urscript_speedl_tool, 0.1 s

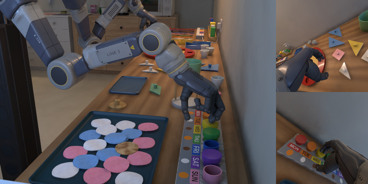R 161 324 689, 3 100 -1, 97 -3 -22, 46, tips 15 15 124, 24 76 125, 6 77 124, -10 40 64, -22 39 59. L 59 241 1481, 0 100 -1, -99 0 -13, 49, tips 15 -15 124, 24 -79 125, 6 -79 125, -10 -40 66, -21 -39 60. Base. Camera 384, 0 35 94, 100 1 0

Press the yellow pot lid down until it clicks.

speedl(in_tool([-0.002, -0.005, 0.039, -0.04, 0.00, 0.00]), a=5) # right
rq_move(126) # right
set_thumb([0.000, 0.000, 0.000]) # right
set_index([0.000, 0.000, 0.000]) # right
set_middle([0.000, 0.000, 0.000]) # right
set_ring([0.000, 0.000, 0.000]) # right
set_little([0.000, 0.000, 0.000]) # right
speedl(in_tool([0.000, 0.000, 0.000, 0.00, 0.00, 0.00]), a=5) # left
rq_move(126) # left
set_thumb([0.000, 0.000, 0.000]) # left
set_index([0.000, 0.000, 0.000]) # left
set_middle([0.000, 0.000, 0.000]) # left
set_ring([0.000, 0.000, 0.000]) # left
set_little([0.000, 0.000, 0.000]) # left
set_base([0.000, 0.000, 0.00])
